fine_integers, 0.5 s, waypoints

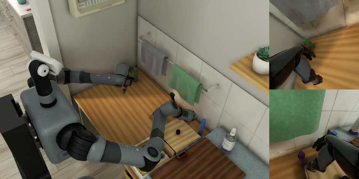R 743 -141 114, 30 36 -88, 71 -70 -5, 55, tips 17 11 124, 27 83 125, 6 83 125, -13 40 67. L 574 235 140, -16 -2 -99, -77 -62 13, 68, tips 17 -4 124, 27 -89 125, 6 -89 125, -13 -40 67. Base. Camera -88 -843 1354, 40 59 -70, 83 -56 0
74288,-14112,11382,-26276,-10870,-6310,5524,1711,1106,12372,2683,8287,12493,560,8272,12480,-1305,3974,6696,57447,23455,13970,27500,-13208,-2084,6827,1662,-415,12353,2738,-8873,12504,560,-8912,12454,-1310,-4021,6673,0,0,0

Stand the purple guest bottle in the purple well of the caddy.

77203,-10942,8499,-26270,-10889,-6312,5542,1712,1098,12371,2677,8271,12445,560,8253,12481,-1299,3994,6729,57433,23454,13956,27498,-13205,-2083,6818,1650,-387,12358,2708,-8895,12502,560,-8938,12450,-1320,-4022,6620,0,1,2
